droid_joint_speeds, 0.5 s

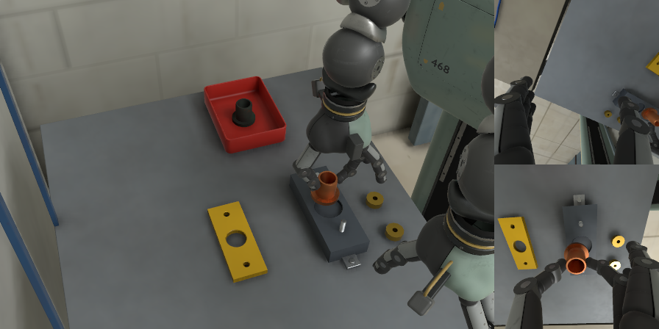R joints 131 21 -106 120 -70 31 33, 411 -52 106, 1 0 -100, -92 40 -1, 25, tips 0 -23 145, 23 81 144, 0 20 146, -23 81 143. L joints 144 27 -129 98 -75 44 -119, 523 200 183, 0 0 -100, 0 -100 0, 126, tips 0 76 145, 23 -74 147, 0 -74 147, -23 -74 147. Torso joints 604. Base. Camera 915 284 785, -47 -48 -74, -73 68 2

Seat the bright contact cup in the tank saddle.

[-0.09, 0.00, -0.01, 0.11, 0.07, -0.15, 0.13, 0.92, 0.000, 0.000, 0.000, 0.000, -0.003, 0.002, 0.000, 0.000, 0.000, 0.000, -0.002, 0.001, 0.00, 0.00, 0.00, 0.01, 0.00, -0.01, 0.01, 0.00, 0.000, 0.000, 0.000, 0.000, 0.000, 0.000, 0.000, 0.000, 0.000, 0.000, 0.000, 0.000, 0.002, 0.000, 0.000, 0.000]
